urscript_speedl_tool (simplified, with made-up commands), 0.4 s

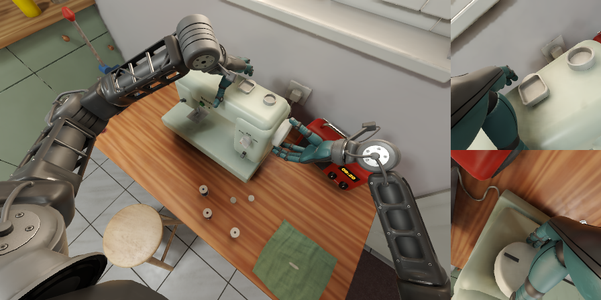R 180 468 295, -80 -1 61, -7 99 -8, 96, tips 15 -12 123, 21 106 124, 4 106 125, -13 107 122. L 24 416 418, 0 100 0, -61 0 -79, 96, tips 15 37 105, 21 -130 107, 4 -131 108, -13 -131 104. Camera 689, 0 89 46, 100 0 0

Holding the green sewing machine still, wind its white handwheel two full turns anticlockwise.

right: speedl(in_tool([0.002, 0.000, 0.001, 0.00, 0.00, -0.03]), a=5)
right: rq_move(39)
right: set_thumb([0.000, 0.027, 0.003])
right: set_index([0.000, -0.032, 0.003])
right: set_middle([0.000, -0.030, 0.000])
right: set_ring([0.000, -0.030, 0.000])
left: speedl(in_tool([0.001, -0.003, 0.007, 0.00, 0.00, 0.00]), a=5)
left: rq_move(0)
left: set_thumb([-0.001, -0.011, 0.012])
left: set_index([0.000, 0.014, 0.012])
left: set_middle([0.000, 0.015, 0.013])
left: set_ring([0.000, 0.011, 0.013])
